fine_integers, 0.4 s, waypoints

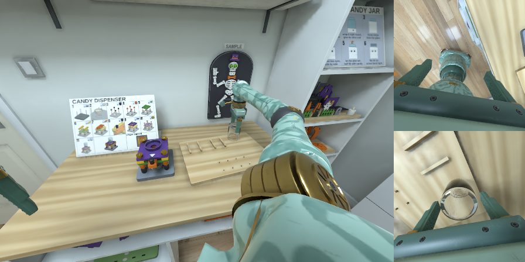R 288 -759 101, 0 0 -100, 54 -84 0, 84. L 412 18 285, 0 0 -100, 0 -100 0, 110. Base. Head -60 32. Camera 143 -78 479, 43 -73 -53, -86 -51 0
28838,-75886,10083,30103,8898,-53,8409,41182,1763,28501,-31408,-9,9,11000,0,0,0,-10392,5546

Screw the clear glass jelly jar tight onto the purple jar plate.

28898,-75940,8626,30087,8891,-3,8409,41193,1785,28497,-31411,-11,5,11000,11,10,-2,-10388,5547
